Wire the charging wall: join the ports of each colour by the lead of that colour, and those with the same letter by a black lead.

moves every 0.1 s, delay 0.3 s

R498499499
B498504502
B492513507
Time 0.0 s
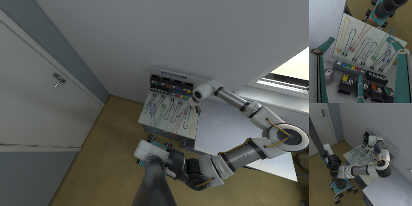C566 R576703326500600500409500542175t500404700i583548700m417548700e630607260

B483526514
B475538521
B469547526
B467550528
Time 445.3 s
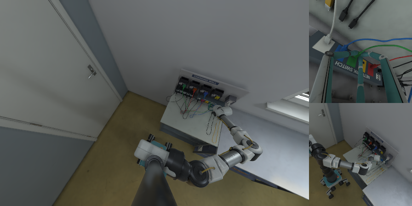C566 R667780367502585553402491519004t500486696i501504699m496503701e646671251

R499496501
hold
R498495501500500499500
R498496502500500498500
R498496502499500496500
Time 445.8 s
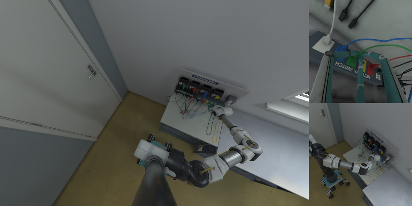C566 R667780367502585553402490519004t500485696i501504699m495503701e646671251

R499497502499500495500
R499497503500500497500
hold
R499497503501500501500
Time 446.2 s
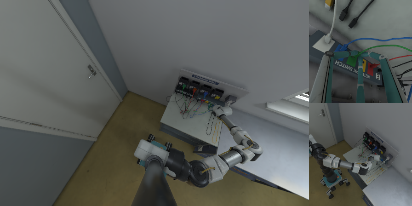C566 R667779367504585552402493519004t500485696i501504699m495503701e646671250

hold
hold
hold
hold
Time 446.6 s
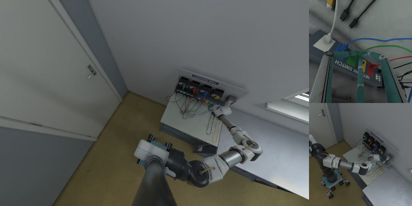C566 R667779367505585552402494519004t500485696i501504699m495503701e646671251

R500496504
R501496505
R502496507
R502496509
R502495509
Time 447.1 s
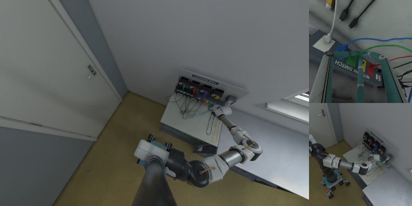C565 R667779367504585552402493519004t500486696i501505699m495503701e646671251

hold
R502495508
hold
hold
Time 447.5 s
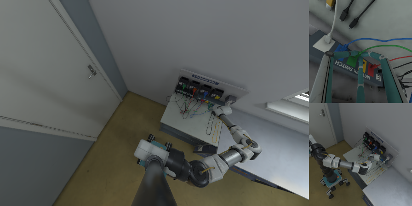C565 R667780368504586551402493519004t500486696i501505699m496504701e646671253

R502494508501499497500
R501494509500499495500
R501494509499499493500
R501494510499500493500
R502494510500500496500
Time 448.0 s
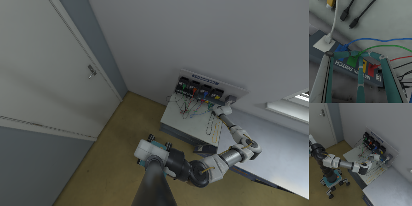C565 R668780368505586551402494519004t500486696i501505699m496504701e646671253

R502494510502500499500e498496506
R503494509e499497506
hold
hold
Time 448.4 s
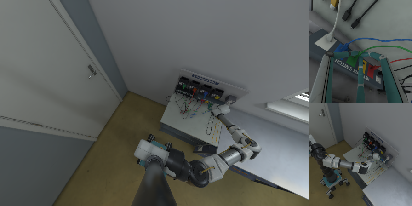C565 R668779368509587549402499519004t500486696i502505699m496504700e646671254

R502494509i445464454
hold
hold
R502496506502500500500
R501497504502499501500
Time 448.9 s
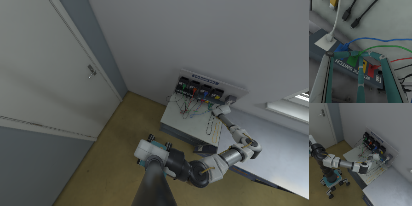C565 R668779368508586550402498519004t500486696i502505699m497504700e646670254

R500499501502499502500
R499500499502500502500
R499500498502500501500
R498499497502500501500
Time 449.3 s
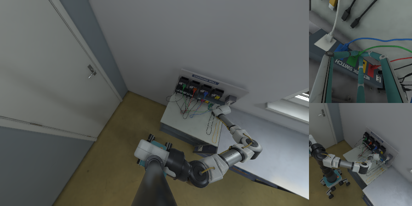C565 R667779368507586550402497519004t500486696i502505699m496504701e646670253

R498498497
hold
hold
hold
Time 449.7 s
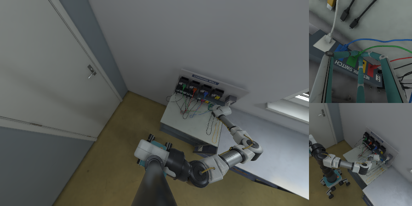C566 R667779366505585552402495519004t500486696i501505699m496504701e646670250

hold
hold
hold
R498498498
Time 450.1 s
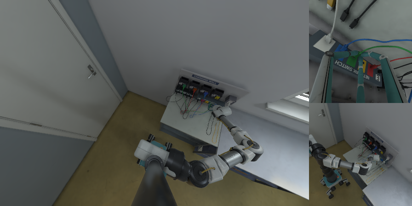C566 R667779366505585552402494519004t500486696i501505699m496504701e646670250

hold
hold
hold
R497498499
hold
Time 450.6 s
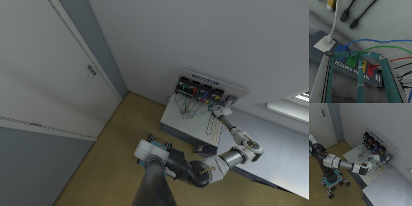C566 R667779366505585552402494519004t500486696i501505699m496503701e646670250

R497498500
hold
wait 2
R498497498
R498497497
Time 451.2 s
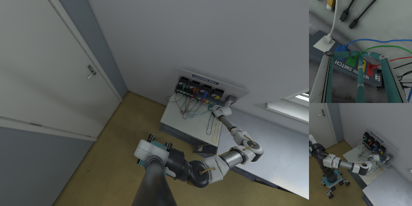C566 R666779366505585552402494519004t500486696i501505699m496503701e646670250

hold
R498498499
R498498500
hold
hold
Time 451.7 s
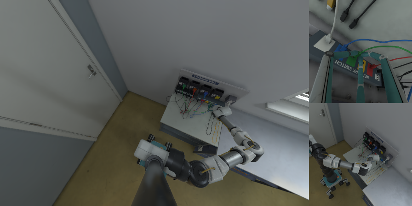C566 R666779366505585552402494519004t500486696i501505699m496503701e647670249

R499498499
hold
R499498499
R499498500
R500498501
R500498502
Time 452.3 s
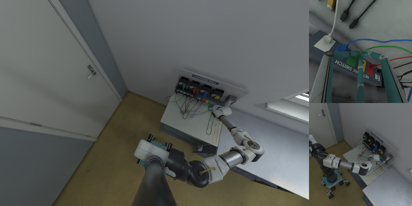C566 R667779366505585552402494519004t500486696i501505699m496503701e646670249

R500498503
R500497503
R500497503
hold
hold
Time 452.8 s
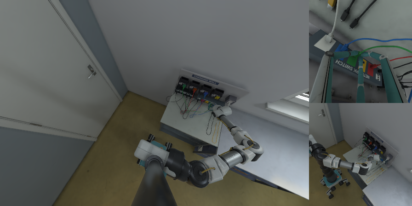C566 R667779366505585552402494519004t500486696i501505699m496504701e646670250

R500498501501500502500
R501498500502500504500
R501497500503500505500
R501497500503500505500
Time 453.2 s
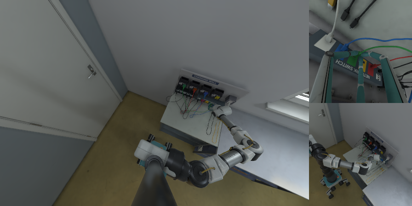C566 R667779367505585552402494519004t500486696i502505699m496504701e646670251

R501497500503500505500
R501497500503500505500
hold
hold
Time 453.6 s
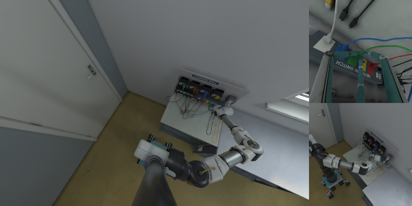C566 R667779367500584554402489518004t500486696i502505699m496504701e647670250

hold
hold
R500498502
R500497503
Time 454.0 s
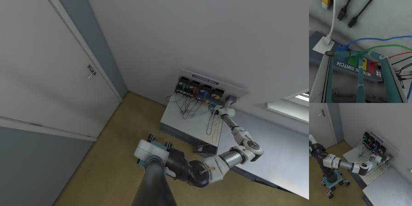C566 R667778367496583556403484518004t500486696i501505699m496504701e646671250

R501497504
R501497504501500500500
R501497504
R501497505
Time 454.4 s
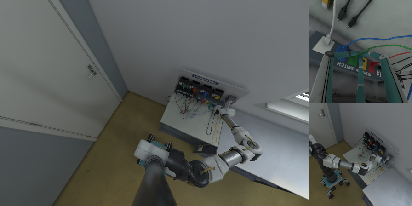C566 R668778367496583556403484518004t500486696i502505699m496504701e646671250

hold
R500496503500501499500
R500496503
hold
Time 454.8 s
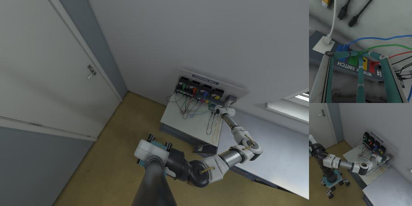C566 R668779368496583556403483518004t500486696i502505699m496504701e646672251

hold
R501496505
R501495507
R502495509501500500500
R503495511
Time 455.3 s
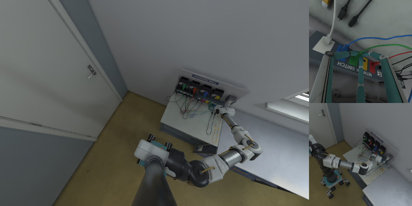C566 R668779368496583555403483518004t500486696i502505699m496504701e646671251

R503494512
R504494512
R503493512502500498500
R502494510
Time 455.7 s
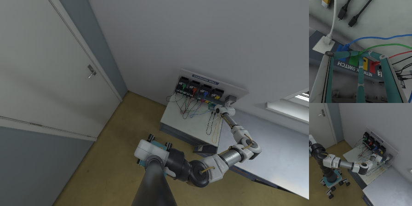C565 R668779369496583555403483518004t500487695i502505699m497505700e646672253

R500495506
R498495500501500498500e501496499
R497496499
R497496499
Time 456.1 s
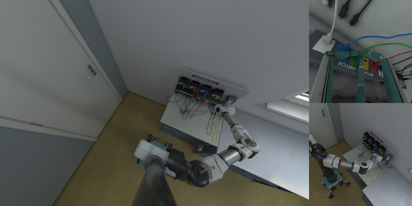C565 R669779370496583555403483518004t500487695i503506699m497505700e645672254

R498496499
hold
hold
Rt500488500i504498500m499498498
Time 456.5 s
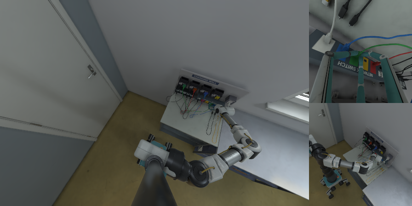C566 R668779369497583555403484518004t500486696i502505699m496504701e645671252

Rt500483500m498499499
Rt500483500
Rt500492501i500498500
Rt500505501i499496499m500498499
Rt500509501i498493499m500496499
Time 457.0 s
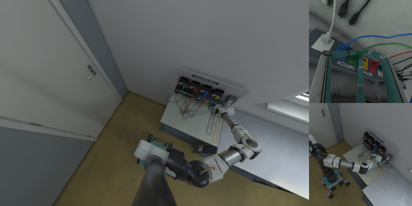C566 R668778369497583556403484518012t500477695i505505700m495504700e645671252

Rt500508500i498491498m501495498
Ri497490498m501494498
Ri497490497m502494498
Ri497490497m502495499
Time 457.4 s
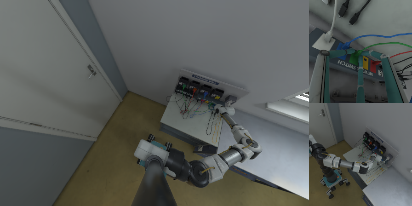C566 R668778369497583556403484518013t500476697i506505700m494504700e646671252

hold
hold
R498490492
R495481488
R492474480
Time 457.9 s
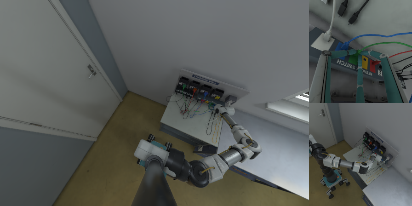C566 R668778369497583556403484518010t500478696i506502700m494502699e646671252

R489474477i499505500m500505501
R489482482t500498502
Rt500496502i501507501
Rt500496502
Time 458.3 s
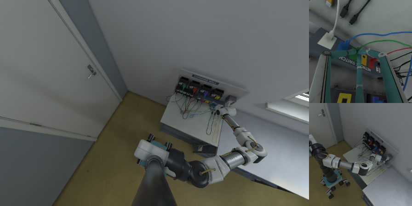C566 R667772365497583556403485518010t500478696i505495698m494498699e648668248

hold
Rt500499501
hold
R493497494499501500500t500504500i501501500m499501500
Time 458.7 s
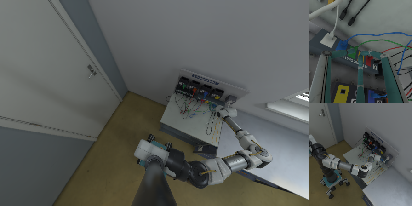C566 R665769362497583556403485518013t500474699i506503699m494504700e649665242

R486496486497501500500t500505500
R475495475494502500500t500505500e504491484
R466493464491503500500t500504500
R459493457489504500500t500505500
R458493453488505500500t500504500
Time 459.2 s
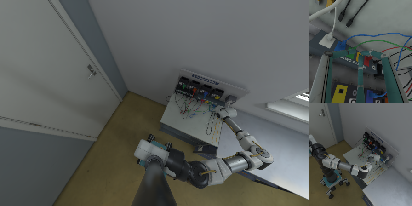C566 R661769358498585553403485520012t500479699i507504699m493504700e649664239

R463496449486505500500t500504500
R472501446484506500500t500504500
R481506444483506500500t500504500e501494483
R488510442482507501500t500504500e501493485
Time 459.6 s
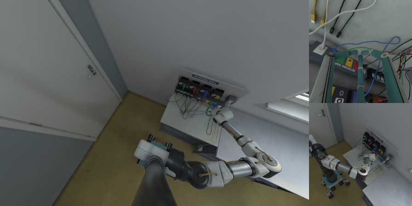C566 R650767345500590543404488526009t500484699i507504699m493504700e651661232

R494513441482507501500t500504500
R497516442482507501500t500506498i491494496m509494496
R503522447484505500500t500501500i500499500m499500500
R510530455489504500500t500500501i502501501m498501501
